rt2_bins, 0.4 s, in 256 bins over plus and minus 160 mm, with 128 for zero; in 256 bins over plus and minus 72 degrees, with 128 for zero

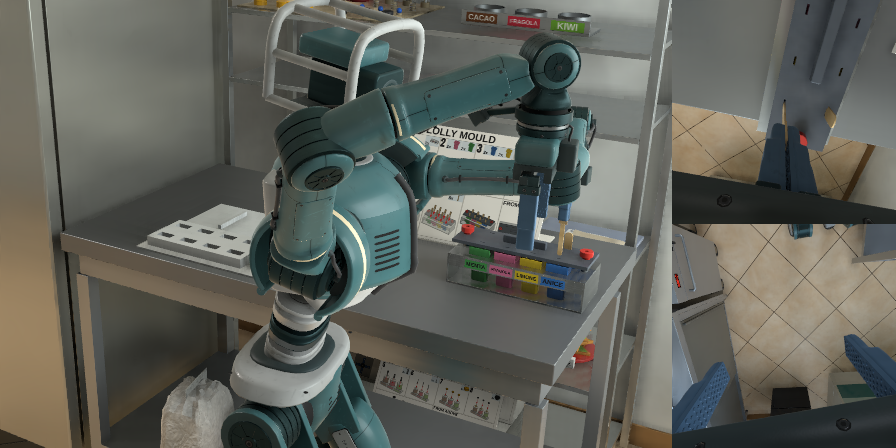R 387 -294 492, 0 0 -100, 0 100 0, 110. L 356 535 208, 0 0 -100, 17 99 0, 1. Base. Camera 520 -1452 930, -30 88 -36, 94 33 2

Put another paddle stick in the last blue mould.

0 128 128 128 128 128 128 0 128 128 122 128 128 128 255 128 128 128
